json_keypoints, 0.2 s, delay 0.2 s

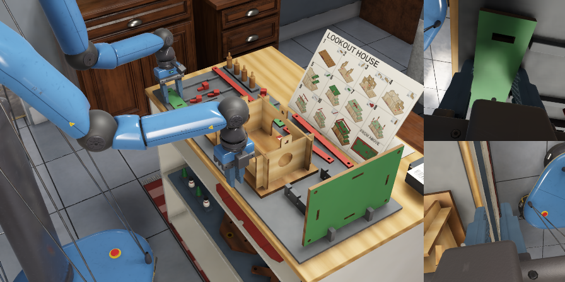R 571 -115 146, 0 0 -100, -84 -54 0, 17. L 345 437 29, 8 -15 -99, 86 52 0, 47. Base. Camera 578 -1037 1063, -5 76 -65, 100 3 -5
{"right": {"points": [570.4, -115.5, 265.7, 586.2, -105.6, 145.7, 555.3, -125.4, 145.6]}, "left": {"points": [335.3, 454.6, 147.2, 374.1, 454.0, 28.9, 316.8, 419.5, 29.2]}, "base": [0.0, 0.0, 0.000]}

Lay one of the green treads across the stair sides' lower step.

{"right": {"points": [570.4, -115.6, 265.7, 586.2, -105.7, 145.7, 555.3, -125.4, 145.6]}, "left": {"points": [346.0, 448.8, 187.8, 380.3, 443.3, 69.5, 329.5, 417.7, 69.7]}, "base": [0.0, -0.1, 0.000]}
